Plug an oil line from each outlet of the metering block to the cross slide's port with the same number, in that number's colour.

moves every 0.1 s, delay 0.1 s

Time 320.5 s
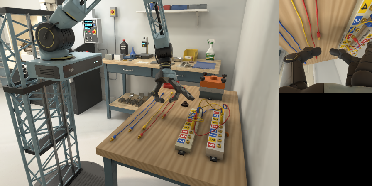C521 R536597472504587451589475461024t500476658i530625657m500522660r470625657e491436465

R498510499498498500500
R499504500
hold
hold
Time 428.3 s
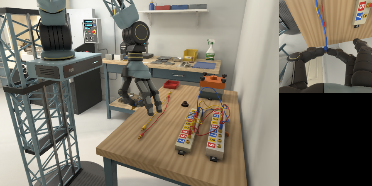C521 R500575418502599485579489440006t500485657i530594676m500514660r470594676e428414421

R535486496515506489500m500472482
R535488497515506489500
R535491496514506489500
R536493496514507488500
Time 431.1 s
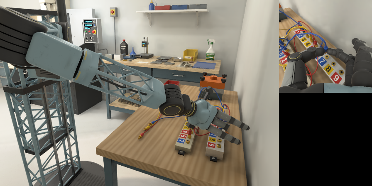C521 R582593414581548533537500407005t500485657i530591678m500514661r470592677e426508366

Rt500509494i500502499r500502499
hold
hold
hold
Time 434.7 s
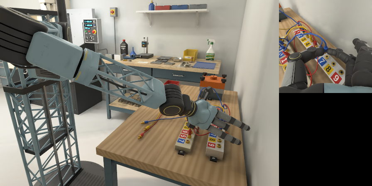C521 R582593414581548533537500407005t500485657i530594676m500514661r470594676e426508366

hold
hold
hold
hold
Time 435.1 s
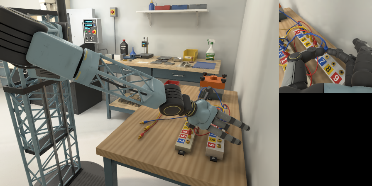C521 R582593414581548533537500407005t500485657i530594676m500514661r470594676e426508366

hold
hold
hold
hold
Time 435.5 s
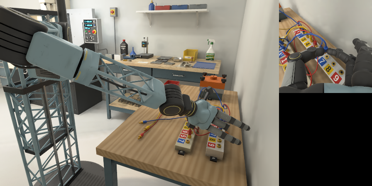C521 R582593414581548533537500407005t500485657i530594676m500514661r470594676e426508366

hold
R500502498
R499505496
R499507495501500501500
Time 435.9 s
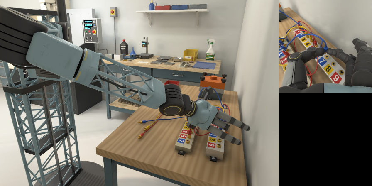C521 R582594414581548533537500407005t500485657i530594676m500514661r470594676e426509366

R499508496
R499507497500500501500
R500505498
R500503499
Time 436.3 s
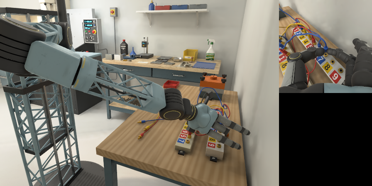C521 R582597412581549533538501407005t500485657i530594676m500514661r470594676e425513365

hold
hold
hold
hold
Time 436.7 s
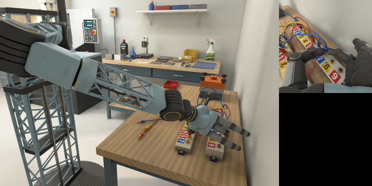C521 R582598412581549533537501407005t500485657i530594676m500514661r470594676e425514365

hold
hold
Ri500501500m500488494
hold
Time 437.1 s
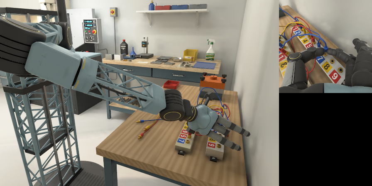C521 R582598412581549533537501407005t500485657i530594676m500514661r470594676e425514365

hold
R500502500
R500504500500500501500
R501505501
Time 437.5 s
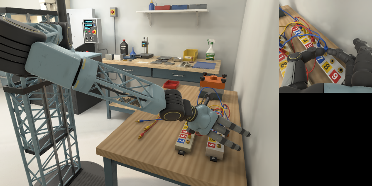C521 R582598412580549533537501407005t500485657i530595676m500514661r470594676e425514365

R502505501
R501505501
R500504500
R500502500
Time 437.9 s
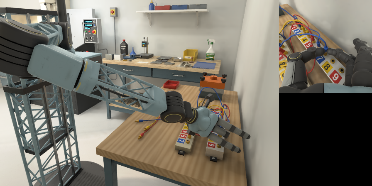C521 R582601412580550533538501407005t500485657i530595676m500514661r470594676e426515366

R500501500
hold
hold
hold
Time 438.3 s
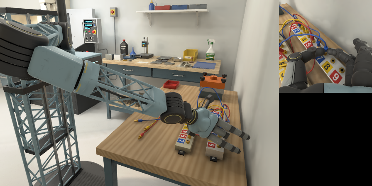C521 R582601412580550533538501407005t500485657i530595676m500514662r470594676e426516366

hold
R500505500
R500509500
Rt500511493m500485492r500501500
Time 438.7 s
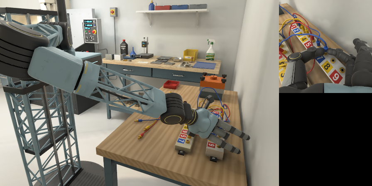C521 R582602412580550533538501407005t500486657i530595676m500514662r470594676e426517366

R500504500t500512494m500479486
Rt500513493m500476484
Rt500515492m500474482
Rt500517489m500472480
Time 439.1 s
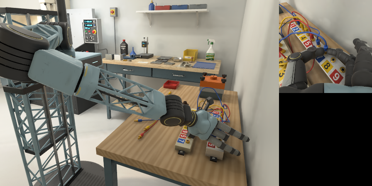C521 R582603412580550533537501407005t500485658i530595676m500513661r470595676e426518366

Rt500519488m500471479
Rm500470479
hold
Rt500515489i500505498m500475482r500504498
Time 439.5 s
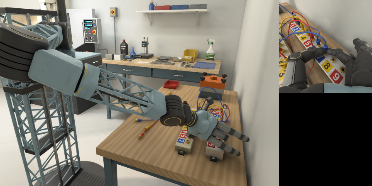C521 R582603412580550533537501407005t500485659i530595676m500513661r470595676e426518366

R501500501t500505495i500516492m500489491r500515492
Rt500495500i500522487m500503498r500522487
Rt500492501i500519487m500507499r500521487
R501495501500503500500t500491501i500514489m500508500r500515489
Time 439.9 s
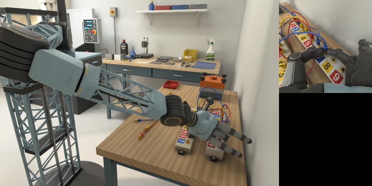C521 R582603412580550533537501407007t500484658i530612667m500514659r470611667e426518366

R501489501500506500500t500492500i500510492r500510492
R502486501499508500500t500494499m500502500e525441511
R502486500499507501500i500504497e524449513
R504487498t500500499e514467509
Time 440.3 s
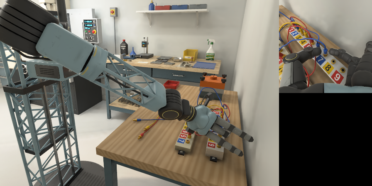C521 R583599412583550526529501404022t500475658i530624657m500521660r470624658e433502368

R504490499500501500500t500502500e507484505
Rt500503500e503495502
R500499500
hold
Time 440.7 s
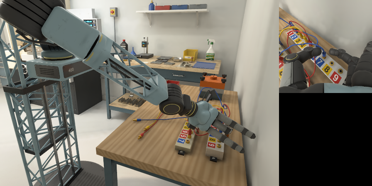C521 R584595412583550524527501404021t500477657i530625657m500521660r470624657e436493371

hold
Rt500502500m500497500
Rt500504500m500495500
Rm500495500
Rt500504500m500495500
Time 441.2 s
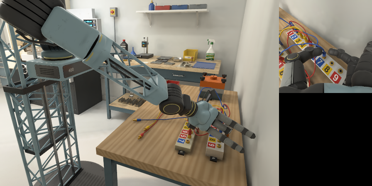C521 R584595412583550524527501404014t500480658i530625657m500517660r470624657e436493371

Rt500503500m500495500
Rt500503500m500495500
Rt500504500m500495500
Rt500504500m500495500
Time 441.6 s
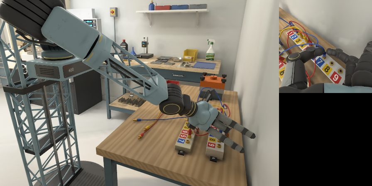C521 R584595412583550524527501404005t500483658i530625657m500511660r470624657e436493371

Rt500504500m500495500
Rt500505500m500495500
R500501500t500505500m500495500
R500505500t500505499m500494499
R500509500t500503497i500499501m500494496
